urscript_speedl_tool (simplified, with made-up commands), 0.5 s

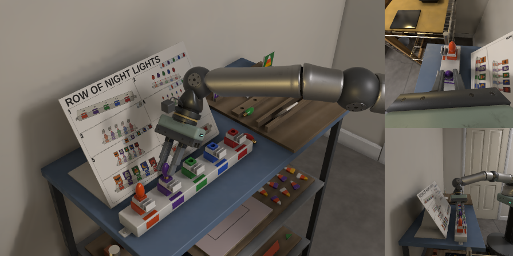R -66 734 803, -36 76 -54, -83 0 55, 21. Base. Camera 1703, 0 61 80, 100 0 0

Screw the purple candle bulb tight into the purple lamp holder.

speedl(in_tool([0.000, -0.002, 0.002, -0.56, -0.01, 0.65]), a=5)
rq_move(217)
set_base([0.000, 0.000, 0.000])
